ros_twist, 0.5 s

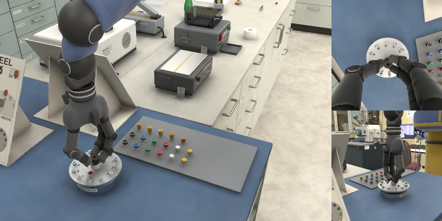R 881 92 84, -1 0 -100, -47 -88 0, 10, tips 0 -17 176, 15 14 177, -15 18 178. Base. Camera 491 667 659, 27 -79 -55, -95 -32 0

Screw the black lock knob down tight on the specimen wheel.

twist: {linear: {x: 0.000, y: -0.006, z: -0.001}, angular: {x: 0.00, y: -0.01, z: -1.92}}
gripper: {position: 0.000}
thumb: {thumb_x: 0.000, thumb_y: 0.000, thumb_z: 0.000}
index: {index_x: 0.000, index_y: 0.000, index_z: 0.000}
middle: {middle_x: 0.000, middle_y: 0.000, middle_z: 0.000}
cmd_vel: {linear: {x: 0.000, y: 0.000}, angular: {z: 0.000}}
